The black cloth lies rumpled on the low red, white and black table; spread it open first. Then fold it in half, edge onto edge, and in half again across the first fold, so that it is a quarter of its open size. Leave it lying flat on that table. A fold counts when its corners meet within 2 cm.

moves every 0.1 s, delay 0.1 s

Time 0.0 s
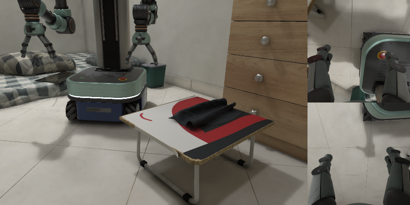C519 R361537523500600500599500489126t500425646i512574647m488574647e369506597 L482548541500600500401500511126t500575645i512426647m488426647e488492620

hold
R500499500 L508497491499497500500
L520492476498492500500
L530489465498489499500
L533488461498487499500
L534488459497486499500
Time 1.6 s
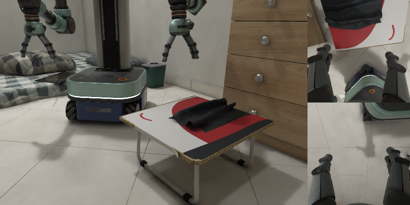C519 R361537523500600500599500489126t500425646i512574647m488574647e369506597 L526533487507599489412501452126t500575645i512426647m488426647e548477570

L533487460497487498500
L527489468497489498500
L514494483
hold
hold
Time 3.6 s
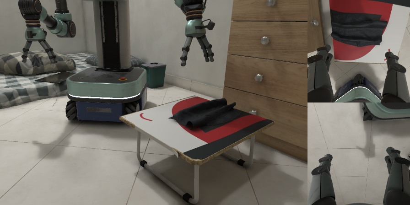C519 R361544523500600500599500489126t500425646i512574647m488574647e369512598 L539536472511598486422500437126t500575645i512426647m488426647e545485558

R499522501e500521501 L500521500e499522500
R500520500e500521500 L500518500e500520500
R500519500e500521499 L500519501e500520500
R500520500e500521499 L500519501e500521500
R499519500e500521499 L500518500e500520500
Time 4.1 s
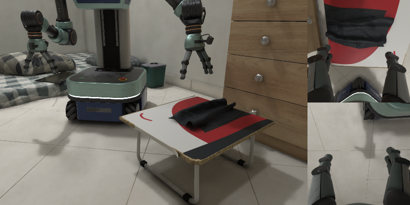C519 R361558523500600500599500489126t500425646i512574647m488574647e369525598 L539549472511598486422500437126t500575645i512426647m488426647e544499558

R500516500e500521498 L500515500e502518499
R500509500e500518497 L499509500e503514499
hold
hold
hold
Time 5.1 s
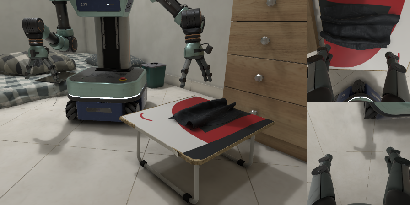C519 R361563523500600500599500489126t500425646i512574647m488574647e369532597 L539555472511598486422500437126t500577644i512424646m488424646e545504558

Lt500523483i500476485m500476485
Lt500520484i500479486m500479486
Li500487490m500487490
hold
hold
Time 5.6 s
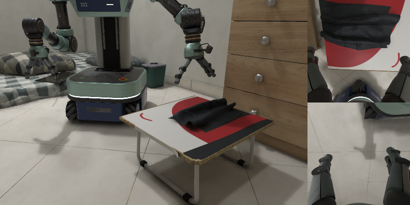C519 R361563523500600500599500489126t500425646i512574647m488574647e369532597 L539555472511598486422500437126t500602626i512399629m488399629e545504558

hold
L500519498504499503500
L499540497508498506500
L498551496510497508500
L498549497510497507500
L498544498508498505500
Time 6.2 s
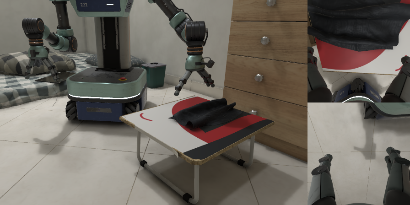C519 R361563523500600500599500489126t500425646i512574647m488574647e369532597 L538571471502600498424501435126t500602626i512399629m488399629e533513550

L499539498505499503500
L500528499502499501500
L499519500
L500508501500500500500
hold
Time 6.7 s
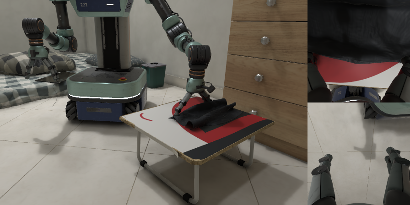C519 R361563523500600500599500489126t500425646i512574647m488574647e369532597 L538587470498600505425502434126t500603625i512398629m488399629e526515545

hold
L488502508
L477502515500499500500t500499500i500499499
L470502520500498500500t500498501
L471502520500498500500
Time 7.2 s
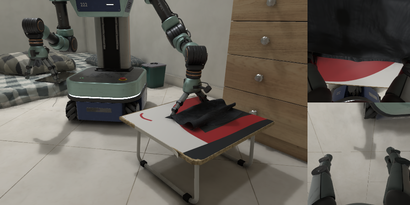C519 R361563523500600500599500489126t500425646i512574647m488574647e369532597 L532587474498600505426502433126t500602625i512398628m488399629e526518551

L471502520501498500500
L470502520
L471502520501498500500
L471502520
L471502521501498500500
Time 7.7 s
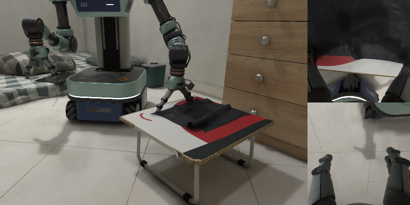C519 R361563523500600500599500489126t500425646i512574647m488574647e369532597 L517587483498600504428501430126t500602626i512397628m488399629e521523561

L473502519
L483502513
Lt500500501
hold
Lt500500501
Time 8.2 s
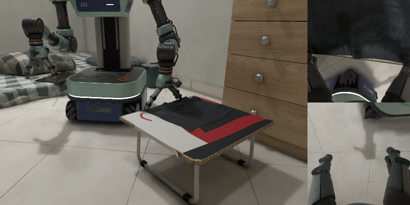C519 R361563523500600500599500489126t500425646i512574647m488574647e369532597 L508587489498600504429501430126t500603625i512397628m488399629e518526565

L499501502
Li500501500
Lt500498501
hold
L499497502t500491507i500508505m500509505
L500488502t500487511i500513509m500513509
L501482503500503499500i500513508m500513508
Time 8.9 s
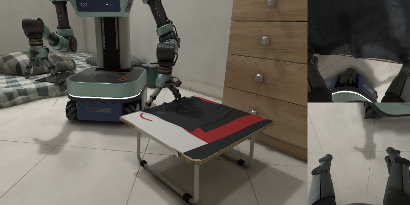C519 R361564523500600500599500489126t500425646i512574647m488574647e369532597 L508586489498600505429502430126t500599628i512402632m488403632e518526565

L503483504500509497500t500488509i500511507m500511507
L506487506501515495500t500488508i500510506m500511507
L509489508501517495500t500489508i500512508m500512508
L511489510501518494500t500490507i500511507m500511507
L512491511500518494500t500490505i500511505m500512504
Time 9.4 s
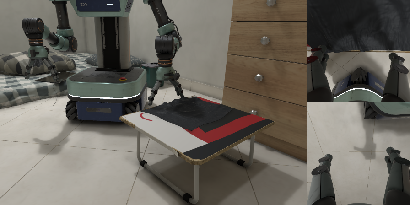C519 R361563523500600500599500489126t500425646i512574647m488574647e369532597 L512579492507600505414509449126t500580643i512421644m488422645e521524567

L512493512501518494500t500489502i500513502m500513502
L512494511501518494500t500491501i500512501m500512501
L511494510501518494500i500512500m500511500
L510494509500517494500t500497500i500511500m500511500
L510494509500517494500t500491500i500511500m500511500
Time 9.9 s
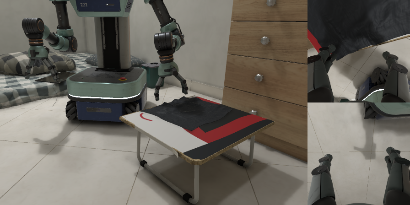C519 R361563523500600500599500489126t500425646i512574647m488574647e369532597 L518575498519598502404519480110t500568646i512440647m488441647e525523574

L510494510501518494500t500491500i500511500m500511500
L510494510501518494500t500490500i500511500m500511500
L510494510500517495500t500492500i500511500m500511500
L510494510500517494500t500492500i500511500m500511500
L510494510501518494500t500491500i500512500m500511500
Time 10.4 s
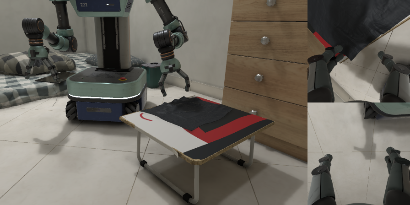C519 R361563523500600500599500489126t500425646i512574647m488574647e369532597 L524573503529596495405529511080t500554646i512457647m488457647e531519581

L511494510501518494500t500491500i500512500m500512500
L511494510500517494500t500490500i500510500m500505500
L511495511500518494500t500490500i500505500m500506500
L511495510501518494500t500491500i500503500
L511494510501518494500t500489500
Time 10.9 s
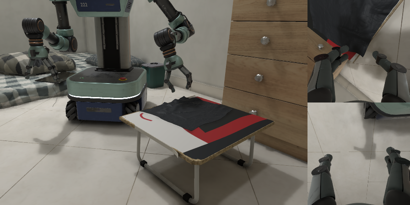C519 R361563523500600500599500489126t500425646i512574647m488574647e369532597 L529570507536592486416538539056t500541646i512468647m488467647e539512587

L510494510500517495500t500496499i500505499m500505499
L511494511500517495500t500486497i500512497m500512497
L511494510501518494500t500497499i500502499m500502499
L508495508501514495500t500498500i500497500m500497500
L504497504500507498500i500494501m500494501
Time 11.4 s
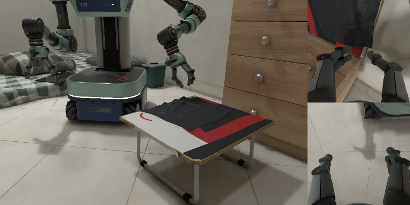C519 R361563523500600500599500489126t500425646i512574647m488574647e369532597 L535567513539589475439546565039t500530645i512474645m488474646e555491589

Li500496501m500496501
L500499500500500500500
hold
hold
hold
L494513499496498502500
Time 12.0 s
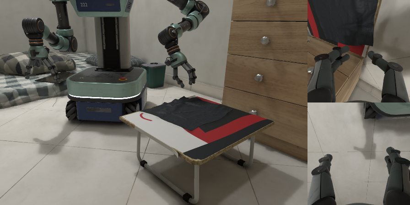C519 R361563523500600500599500489126t500425646i512574647m488574647e369532597 L536567513539588474440546566043t500531645i512470646m488470647e557488589

L489527497493497505500
L491532498
L497526498498499501500
L500523498
L503517497
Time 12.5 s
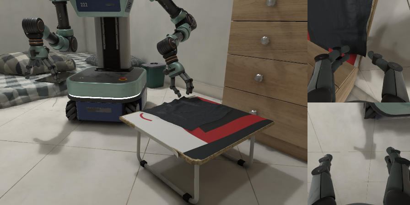C519 R361563523500600500599500489126t500425646i512574647m488574647e369532597 L533581511536588470436547560043t500531645i512470646m488470647e540506599

L506510494
L509504492
hold
L502499498
hold
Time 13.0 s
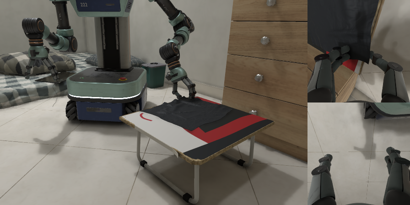C519 R361563523500600500599500489126t500425646i512574647m488574647e369532597 L536584509536588469436547560043t500531645i512470646m488470647e539508598

hold
L500498501t500496500i500505500m500505500
L499498501
L498497502t500496500m500505500
L498497502t500496500i500505500m500505500
L498496502t500496500i500505500m500505500
Lt500496500m500505500
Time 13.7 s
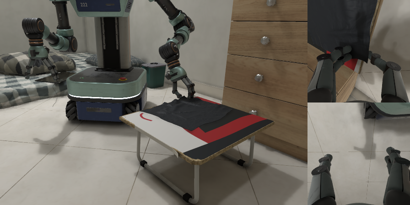C519 R361563523500600500599500489126t500425646i512574647m488574647e369532597 L535584509536588469436547560032t500526645i512476646m488476647e540507598

L499497501t500496500i500505500m500505500
L499497502t500496500i500504500m500505500
L498497502t500496500i500504500m500505500
Lt500496500i500504500m500505500
L499498501t500496500i500504500m500505500
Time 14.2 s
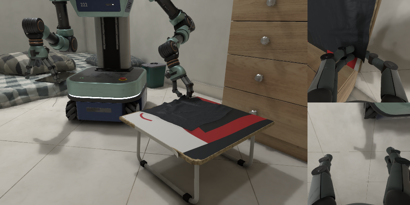C519 R361563523500600500599500489126t500425646i512574647m488574647e369532597 L534582510536588469436547560019t500520645i512482646m488483647e540507598

L499498501t500496500i500504500m500505500
Lt500496500i500505500m500505500
Lt500496500i500505500m500505500
Lt500501500i500505500m500505500
Li500505500m500505500
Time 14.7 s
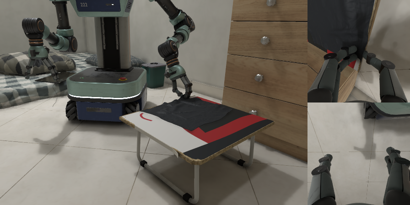C519 R361563523500600500599500489126t500425646i512574647m488574647e369532597 L534582510536588469436547560008t500515645i512489646m488490647e540506599

Li500505500m500505500
Li500505500m500505500
Li500505500m500506500
L501499499i500505500
Li500505500
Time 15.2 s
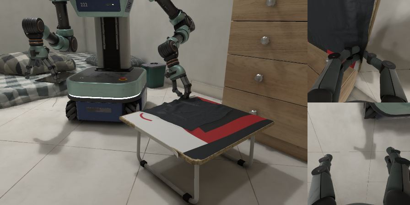C519 R361563523500600500599500489126t500425646i512574647m488574647e369532597 L534582510536588469436547560003t500517645i512496647m488498647e541506598

Lt500494498i500504498m500504498
Lt500493498m500504498
hold
Lt500495498i500501499
Lt500495498i500502499m500503498
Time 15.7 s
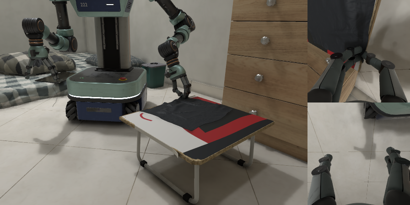C519 R361563523500600500599500489126t500425646i512574647m488574647e369532597 L534582510536588470436547560000t500513644i512500645m488501646e541506598

Lt500494498i500503499m500504498
hold
Lt500497499i500501500m500502499
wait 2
L508492494502500501500
L516485488504499503500
L521482482505498503500
L523482479506498503500
L526484476507499503500
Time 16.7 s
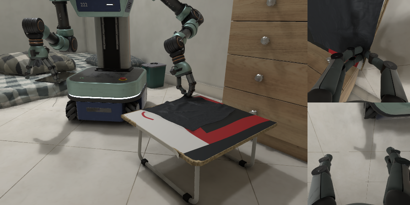C519 R361563523500600500599500489126t500425646i512574647m488574647e369532597 L541576505531593478432538563005t500524647i512501645m488503645e553495586

L530487475508499503500
L532489473509498503500t500484496
L531490472509498502500t500481495
L529489472507499502500i500501499m500502499
L529488472505499503500t500476494i500502499
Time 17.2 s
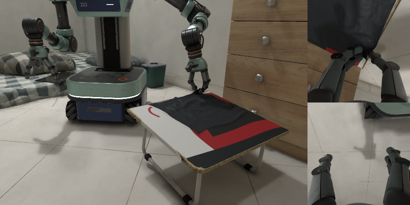C519 R361563523500600500599500489126t500425646i512574647m488574647e369532597 L553570495523597498428519567013t500532648i512501645m488503645e555494572

L530490472503499503500t500474493i500502499m500503499
L530493472503499503500t500471493i500502499m500502499
L530502472502499502500t500469492i500502499m500502499
L530511472500498501500t500467492i500503499m500502499
R500500500 L529520473499498501500t500462491i500503499m500502499
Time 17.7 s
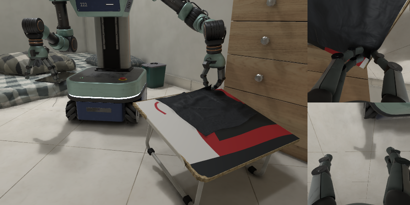C519 R361563523500600499599500489126t500425646i512574647m488574647e369532597 L564565485511599510427501568024t500546649i512504643m488506643e549499557

L526526474497499500500t500455490i500503498m500503498
L523531475495498499500t500449490
L520534476493498498500t500442491i500502499m500502499
L501503499500500500500t500436491i500502499m500502499
L495495503500499499500m500502499
